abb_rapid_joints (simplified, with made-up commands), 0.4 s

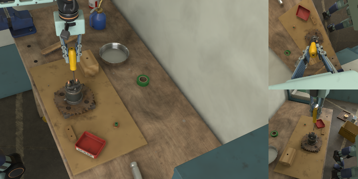R joints -24 10 -22 88 3 83 105, 468 37 310, -1 -1 -100, -97 23 1, 26. Torso joints 356. Camera 225 -786 1125, 35 55 -76, 89 -46 8
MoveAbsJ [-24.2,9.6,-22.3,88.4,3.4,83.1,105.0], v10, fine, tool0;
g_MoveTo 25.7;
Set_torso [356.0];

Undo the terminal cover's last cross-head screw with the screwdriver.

MoveAbsJ [-25.7,9.5,-24.4,88.7,3.8,82.9,131.7], v30, fine, tool0;
g_MoveTo 0.0;
